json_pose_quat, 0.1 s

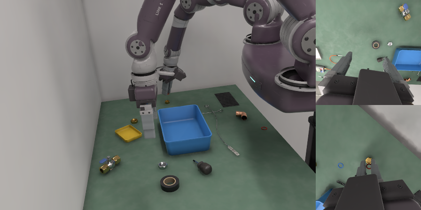R 433 -542 866, 21 -14 -97, -55 -83 0, 18. L 442 154 1071, 0 0 -100, 0 -100 0, 94. Base. Camera 349 881 1476, 8 -90 -43, -99 -5 -10
{"right": {"position": [0.433, -0.542, 0.866], "rotation": [0.036, 0.950, -0.285, 0.123], "gripper": 0.018}, "left": {"position": [0.442, 0.154, 1.071], "rotation": [0.000, -1.000, 0.000, 0.001], "gripper": 0.094}, "base": [0.000, 0.000, 0.000]}

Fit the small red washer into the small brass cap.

{"right": {"position": [0.437, -0.542, 0.866], "rotation": [0.033, 0.953, -0.272, 0.126], "gripper": 0.016}, "left": {"position": [0.443, 0.154, 1.071], "rotation": [0.000, -1.000, 0.000, 0.000]}}
